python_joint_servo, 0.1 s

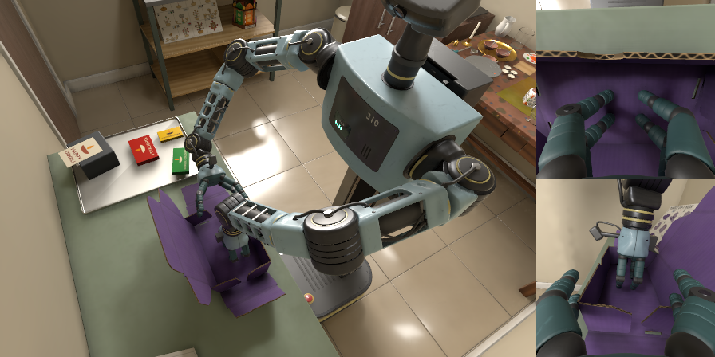R joints 44 57 -86 84 -9 54 134, 412 -124 889, 6 98 -17, 99 -3 15, 112, tips 18 -68 129, 19 69 128, -19 70 128, -19 -70 127. L joints 90 0 -129 79 -81 52 164, 428 -14 818, 0 0 -100, 3 100 0, 30, tips 19 24 131, 19 -23 131, -19 -23 131, -19 22 131. Torso joints 749. Base. Camera 586 358 1723, -33 -49 -81, -88 48 7
right.servo_j([0.769, 1.003, -1.504, 1.472, -0.154, 0.946, 2.332])
right.gripper.move(0.112)
right.move_thumb(0.018, -0.068, 0.129)
right.move_index(0.019, 0.069, 0.128)
right.move_middle(-0.019, 0.070, 0.128)
right.move_ring(-0.019, -0.070, 0.127)
left.servo_j([1.576, 0.005, -2.251, 1.382, -1.408, 0.903, 2.854])
left.gripper.move(0.030)
left.move_thumb(0.019, 0.024, 0.131)
left.move_index(0.019, -0.023, 0.131)
left.move_middle(-0.019, -0.023, 0.131)
left.move_ring(-0.019, 0.022, 0.131)
torso.move(0.749)
base.move(0.000, 0.000, 0.000)

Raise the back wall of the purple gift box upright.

right.servo_j([0.772, 0.984, -1.513, 1.441, -0.149, 0.961, 2.365])
right.gripper.move(0.107)
right.move_thumb(0.018, -0.063, 0.132)
right.move_index(0.019, 0.063, 0.131)
right.move_middle(-0.019, 0.061, 0.133)
right.move_ring(-0.019, -0.062, 0.132)
left.servo_j([1.555, -0.005, -2.264, 1.363, -1.418, 0.892, 2.852])
left.gripper.move(0.015)
left.move_thumb(0.018, 0.022, 0.131)
left.move_index(0.019, -0.020, 0.132)
left.move_middle(-0.019, -0.024, 0.132)
left.move_ring(-0.019, 0.023, 0.131)
torso.move(0.748)
